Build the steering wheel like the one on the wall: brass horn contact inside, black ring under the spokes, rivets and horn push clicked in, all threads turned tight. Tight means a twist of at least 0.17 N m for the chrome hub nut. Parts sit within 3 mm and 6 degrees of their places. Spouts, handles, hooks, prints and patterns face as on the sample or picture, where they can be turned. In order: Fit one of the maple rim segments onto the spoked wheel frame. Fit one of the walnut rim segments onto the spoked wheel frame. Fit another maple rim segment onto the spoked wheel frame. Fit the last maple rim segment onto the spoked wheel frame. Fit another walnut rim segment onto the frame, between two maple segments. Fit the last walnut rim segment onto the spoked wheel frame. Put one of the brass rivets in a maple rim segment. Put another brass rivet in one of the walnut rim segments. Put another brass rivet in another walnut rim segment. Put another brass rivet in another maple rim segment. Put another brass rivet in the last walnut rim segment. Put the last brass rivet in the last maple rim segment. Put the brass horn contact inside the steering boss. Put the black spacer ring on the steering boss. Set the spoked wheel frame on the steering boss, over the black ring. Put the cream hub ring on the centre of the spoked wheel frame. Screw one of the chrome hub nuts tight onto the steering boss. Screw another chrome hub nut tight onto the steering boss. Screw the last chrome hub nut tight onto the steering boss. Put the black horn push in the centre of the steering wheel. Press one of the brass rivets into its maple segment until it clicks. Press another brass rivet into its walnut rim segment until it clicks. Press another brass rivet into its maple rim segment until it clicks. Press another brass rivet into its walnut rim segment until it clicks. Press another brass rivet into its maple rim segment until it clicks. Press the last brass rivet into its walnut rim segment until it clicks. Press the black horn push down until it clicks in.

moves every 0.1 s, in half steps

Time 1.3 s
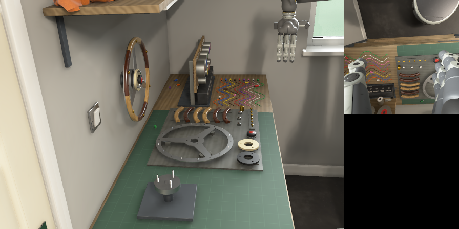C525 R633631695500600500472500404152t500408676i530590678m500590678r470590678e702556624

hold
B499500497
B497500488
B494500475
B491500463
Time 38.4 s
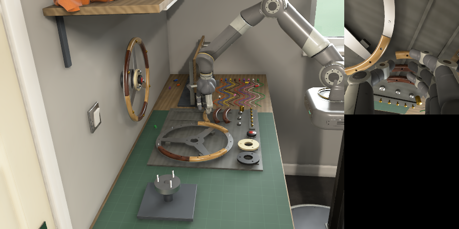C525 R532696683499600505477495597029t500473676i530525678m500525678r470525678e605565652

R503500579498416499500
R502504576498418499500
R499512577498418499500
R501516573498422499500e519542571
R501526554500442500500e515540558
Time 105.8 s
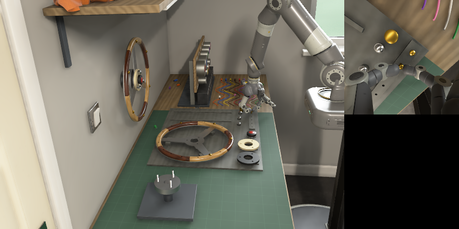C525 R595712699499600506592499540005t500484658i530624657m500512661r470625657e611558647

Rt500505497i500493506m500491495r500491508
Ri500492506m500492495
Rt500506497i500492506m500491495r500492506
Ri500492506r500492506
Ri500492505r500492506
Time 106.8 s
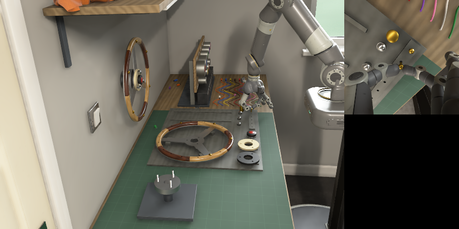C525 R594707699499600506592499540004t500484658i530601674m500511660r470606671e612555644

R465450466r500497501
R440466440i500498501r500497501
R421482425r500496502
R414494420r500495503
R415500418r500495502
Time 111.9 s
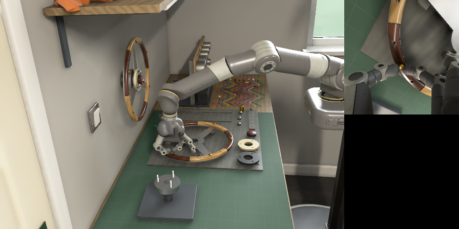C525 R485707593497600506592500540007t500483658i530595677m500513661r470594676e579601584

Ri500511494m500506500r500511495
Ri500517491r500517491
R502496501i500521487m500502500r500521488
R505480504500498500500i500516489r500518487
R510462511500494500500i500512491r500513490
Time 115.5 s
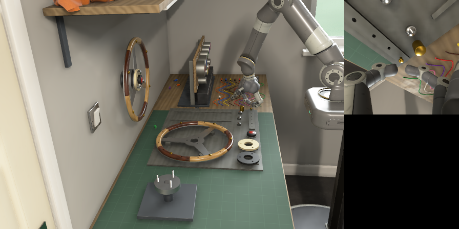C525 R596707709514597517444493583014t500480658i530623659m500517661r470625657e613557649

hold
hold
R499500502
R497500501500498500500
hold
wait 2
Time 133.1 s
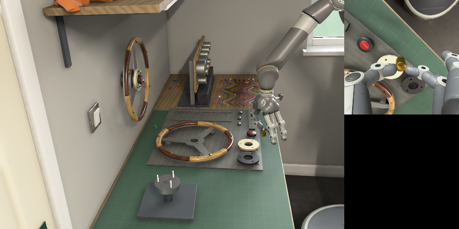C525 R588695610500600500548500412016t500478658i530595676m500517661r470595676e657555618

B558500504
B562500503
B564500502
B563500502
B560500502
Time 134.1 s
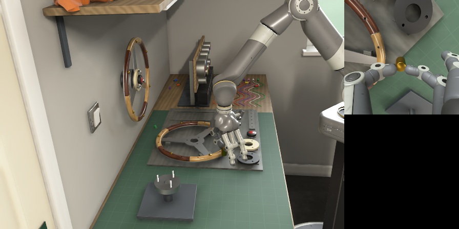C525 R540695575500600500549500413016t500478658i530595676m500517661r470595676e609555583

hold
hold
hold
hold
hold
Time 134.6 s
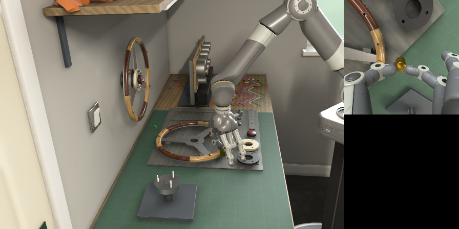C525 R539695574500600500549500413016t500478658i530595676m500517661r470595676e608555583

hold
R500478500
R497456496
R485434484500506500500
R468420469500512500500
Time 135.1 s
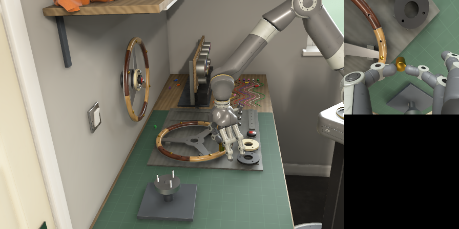C525 R537686573500600500547500412016t500478658i530595676m500517661r470595676e612552581

R444424449500518500500
R426438432500524500500
R415454422501526498500
R411466418500528500500
R410478415500530500500
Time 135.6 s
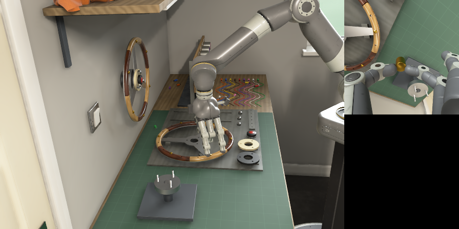C525 R517670555500600500526500404016t500478658i530595676m500517661r470595676e604556572

R410484415500530500500
R407490416499530502500
R411492418501528503500
R422496427501526503500
R431502436499522502500
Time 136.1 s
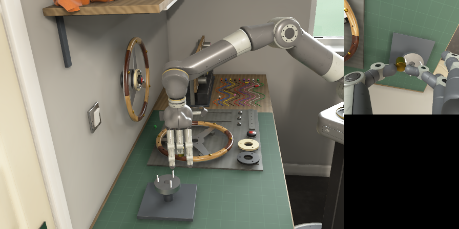C525 R493667532501600500498500400016t500478658i530595676m500517661r470595676e586575557

R439514447499520502500
R451550459499516502500
R465580470501510503500
R481576484
R492552498
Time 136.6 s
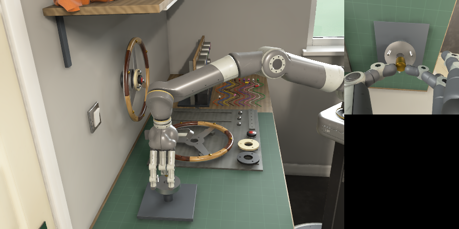C525 R482681521501600501486501401016t500478658i530595676m500517661r470595676e575596548

R498524504
hold
R500498500
hold
hold
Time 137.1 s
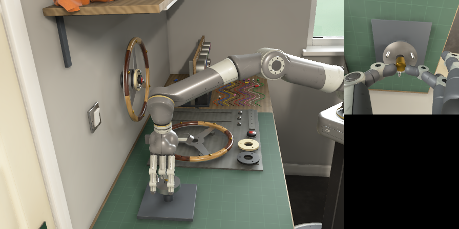C525 R482684522500600500486500401016t500478658i530595676m500517661r470595676e575596549

hold
hold
R501500503
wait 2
R500502500
R500508500496500500500
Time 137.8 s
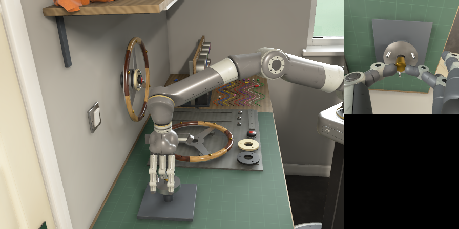C525 R482684522500600500486500401016t500478658i530595676m500517661r470595676e575596549

R499514502
R498514504
R498516499498500499500
R499516497
R500518500
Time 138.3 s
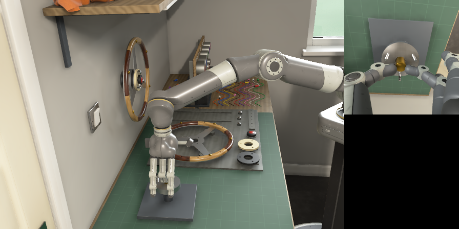C525 R481689522500600498486498401016t500478658i530595676m500517661r470595676e574598550

R502518501
R502516501
R500512500
R500508500
hold
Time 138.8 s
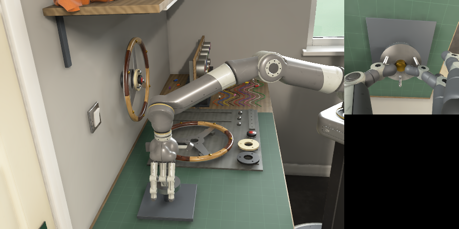C525 R481693522500600498486498401016t500478658i530595676m500517661r470595676e574599550

hold
R500498500t500504498m500493496
R500496500t500500499m500499500
Rt500498500m500502500
Rt500497500m500503500
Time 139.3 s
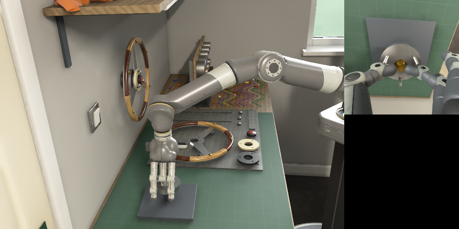C525 R481692522500600498486498401016t500477658i530595676m500517661r470595676e574599550

Rt500496500i500502499m500506500r500502499
Rt500496500i500514492m500507500r500515492
Ri500520489r500519489
Rt500499500i500518489r500519488
R500496500t500498500i500513491m500502499r500515489
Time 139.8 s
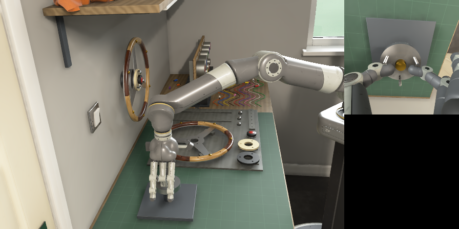C525 R481692522500600498486498401028t500473658i530613666m500525661r470613666e574599550

R500480500t500490501i500511492m500510499r500511491
R502458501t500487507m500518512r500507494
R507436503t500478517i500505496m500522517
R515428510500502500500t500474516m500526515
R536444526500508500500t500473511i500501499m500522507r500501499
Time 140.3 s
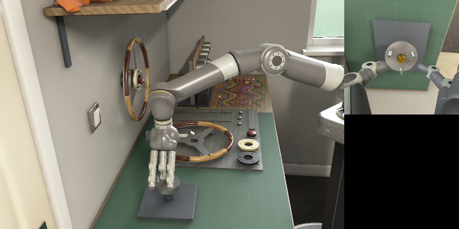C525 R483680523499600498485498401075t500452672i530624658m500550676r470624658e577591551

R558466541500512500500t500482504
R571480551501512498500
R582490556501514498500e556416544
R589498564501518498500
R595498570501518498500
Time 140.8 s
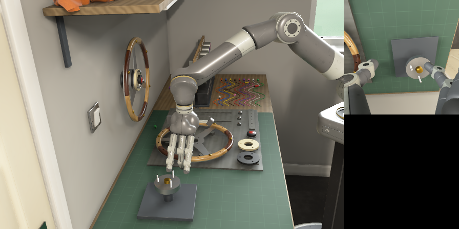C525 R503674538499600498472498404106t500434676i530625657m500564678r470624657e592567562

R598500569499518497500
R599500567499518497500
R596500568501518498500
R596500568501518498500
R596502568501516498500
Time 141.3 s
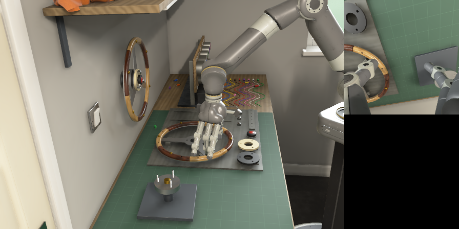C525 R530674557498600498456497410107t500434676i530625657m500564678r470624657e612550569

R597506570501516498500
R596514568501518498500
R593526566501518498500
R587540563501516498500
R581558558501516498500
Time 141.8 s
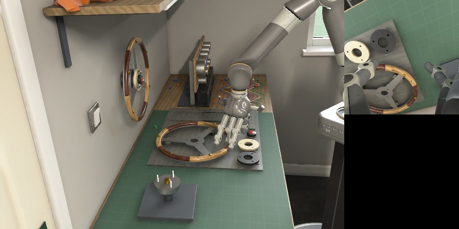C525 R556680575498600498442497419107t500434676i530625657m500564678r470624657e628542573

R568574548501512498500
R548588534501508498500
R528588520501506498500
R514570509
R505544503
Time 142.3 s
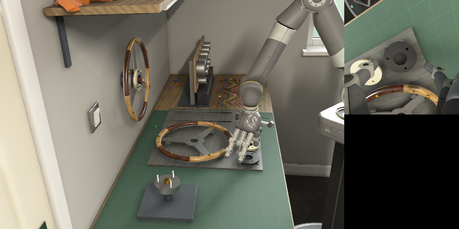C525 R568702584499600498435498424107t500434676i530625657m500564678r470624657e618548578

R502518501
R500504500
hold
hold
R497514501
R496528503
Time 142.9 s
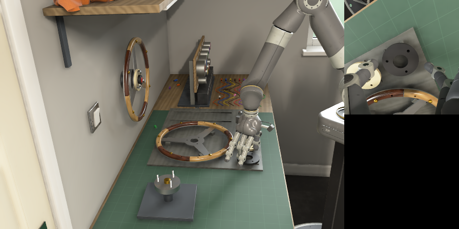C525 R568706584499600499436498424107t500434676i530625657m500564678r470624657e615550579

R496530503
R500524500
R503514499499500502500
R500506500
hold
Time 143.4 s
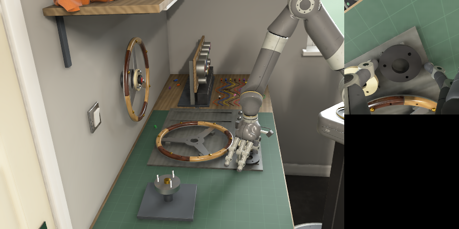C525 R568711584498600498436498423107t500434676i530625657m500564678r470624657e610553580

R500502500
hold
hold
Rt500507500m500496500
hold
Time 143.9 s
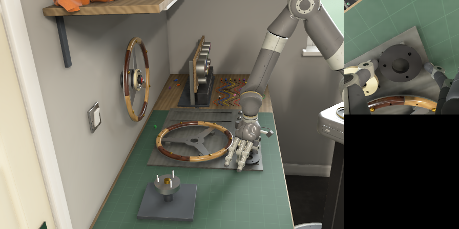C525 R568711584498600499436498424104t500435676i530625657m500562678r470624657e610553580

Rm500496500
Rt500504500m500496500
Rm500496500
Rt500499500m500495500
Rm500495500
Rm500495500
R500500500m500495500
Rm500500499
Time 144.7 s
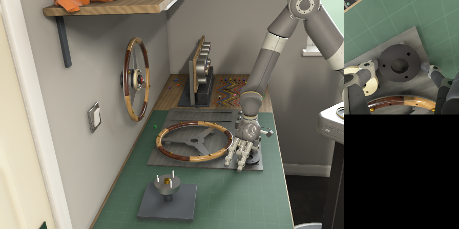C525 R567711584498600499436498423094t500436676i530625657m500553678r470624657e610553580

Rt500510500i500497502m500489499r500498502
Rt500519500i500493506m500476497r500494505
Rt500526498i500493506m500466494r500493506
Ri500492506r500492506
Rt500527498i500492506m500465493r500492506
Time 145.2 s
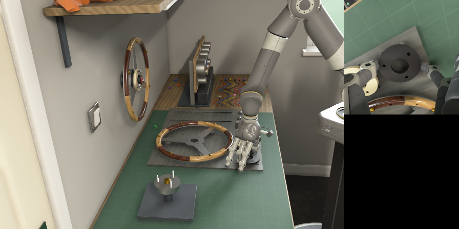C525 R568712584498600498436498423089t500439676i530615664m500551678r470616663e610553580

Ri500492506r500492506
Ri500492505r500492505
Ri500492505r500492505
Ri500492505r500492505
R500490500i500492505r500492505
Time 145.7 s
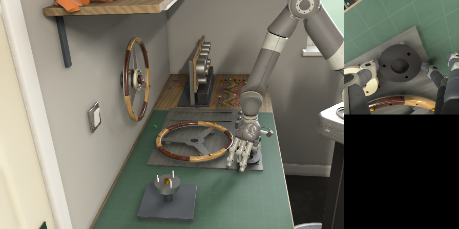C525 R568711584498600498436498423089t500439676i530604672m500551678r470604671e610553580

R500472500i500493504r500492504
R495446496i500496502m500464493r500493503
R485422489r500495502
R467412476
R447414462i500498500r500498501
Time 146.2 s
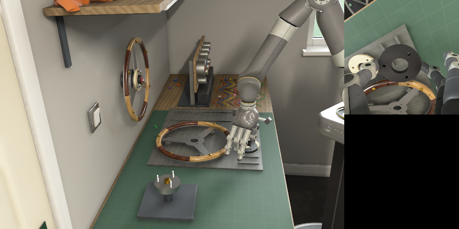C525 R563693580498600498436497423089t500439676i530598675m500551678r470596675e622545576

R428428451
R416446440501498498500i500497501
R411462436
R406472433
R406482433
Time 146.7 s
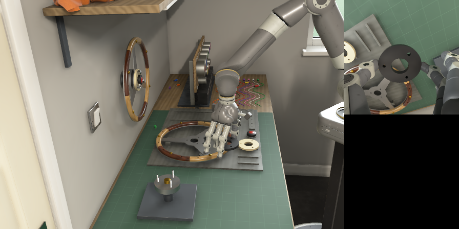C525 R539680563499600499436499423089t500439676i530595676m500551678r470595676e617547570

R405490430
R405496430499498502500
R405498430
R404500432
R404500432
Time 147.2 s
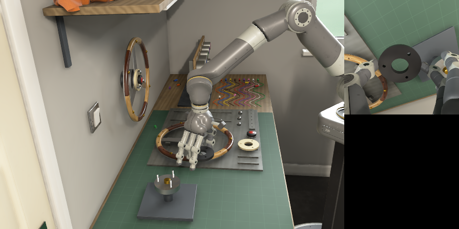C525 R512679544499600499437499422089t500439676i530595676m500551678r470595676e599560562

R405500430
R406502433501498503500
R410504438
R420504444
R430504451
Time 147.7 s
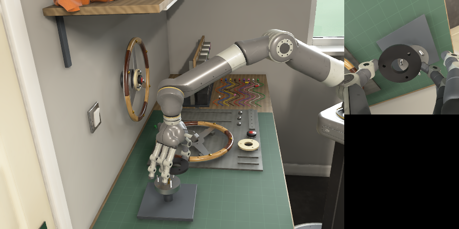C525 R488680527499600499437499422089t500439676i530595676m500551678r470595676e582582551

R446506464
R463508476
R483504490
R496500498
R500498500
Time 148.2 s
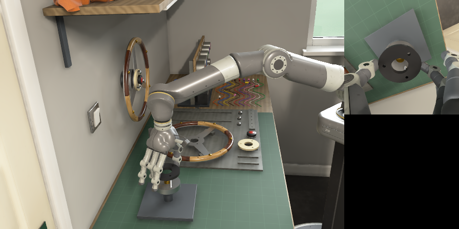C525 R481682522498600499438498422089t500439676i530595676m500551678r470595676e576594547

hold
hold
R499504502499500502500
R499510502497500501500
R499512502
R500512500
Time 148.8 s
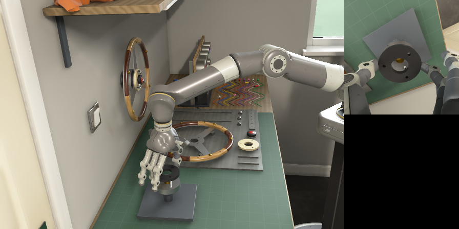C525 R481684522498600498438497422089t500439676i530595676m500551678r470595676e576594548

R501514498
R500518500
R500520500
R500520500
R500520500
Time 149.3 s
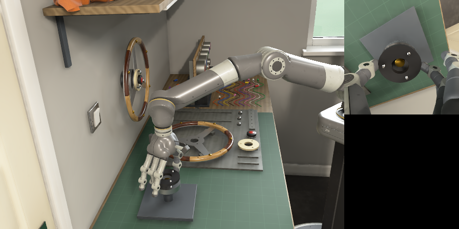C525 R481689522498600498438497422089t500439676i530595676m500551678r470595676e575596548

R500520500
R500512500
R500504500
R500500500
hold
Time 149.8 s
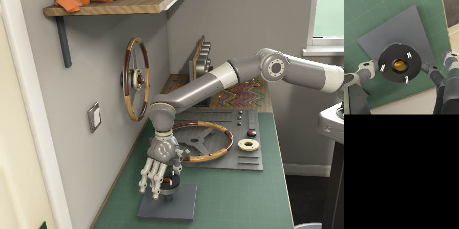C525 R481692522498600498438497422089t500439676i530595676m500551678r470595676e575597548

hold
Rt500522497m500466494
Rt500516502i500499501m500484500r500499501
Rt500493505i500498501m500504505r500497501
Rt500477503i500496502m500523504r500496502
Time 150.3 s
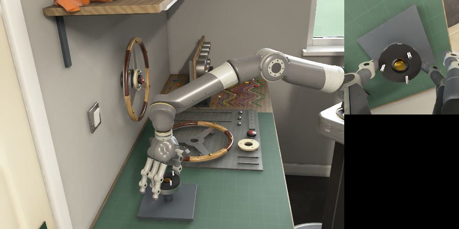C525 R481691522498600498438497422092t500438678i530594677m500553680r470594677e575597548

Rt500470499m500531500
Rm500526497r500498501
Rt500488497m500515497
Rt500495498m500511497
Rm500507498
